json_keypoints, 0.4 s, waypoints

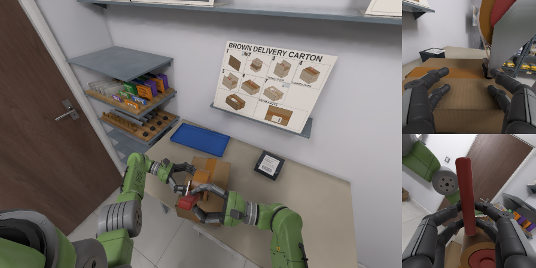R 332 78 305, 8 100 -1, 83 -6 56, 15, tips 18 -16 147, 18 15 146, -18 17 146, -18 -14 146. L 485 132 140, -7 -98 -21, -100 7 0, 75, tips 19 46 147, 18 -45 146, -18 -45 147, -18 46 147. Base. Camera 111 16 782, 72 14 -68, 19 -98 0
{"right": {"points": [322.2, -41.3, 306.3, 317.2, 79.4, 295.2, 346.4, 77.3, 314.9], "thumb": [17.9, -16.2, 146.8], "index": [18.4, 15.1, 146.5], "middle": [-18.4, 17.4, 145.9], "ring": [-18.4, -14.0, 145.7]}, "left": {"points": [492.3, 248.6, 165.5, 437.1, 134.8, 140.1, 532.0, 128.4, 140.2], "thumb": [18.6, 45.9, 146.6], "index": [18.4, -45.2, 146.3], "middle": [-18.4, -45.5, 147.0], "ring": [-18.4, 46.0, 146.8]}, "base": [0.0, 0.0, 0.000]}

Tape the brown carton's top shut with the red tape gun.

{"right": {"points": [239.0, -35.0, 287.0, 240.3, 85.2, 279.4, 255.1, 84.2, 293.4], "thumb": [18.4, 10.0, 134.1], "index": [17.4, -19.9, 126.5], "middle": [-19.4, -19.6, 124.9], "ring": [-19.4, 17.0, 128.7]}, "left": {"points": [489.3, 246.8, 159.6, 434.4, 133.2, 132.6, 529.2, 127.0, 132.8], "thumb": [18.6, 45.8, 146.6], "index": [18.4, -45.4, 146.4], "middle": [-18.4, -45.9, 146.4], "ring": [-18.4, 43.8, 147.2]}}
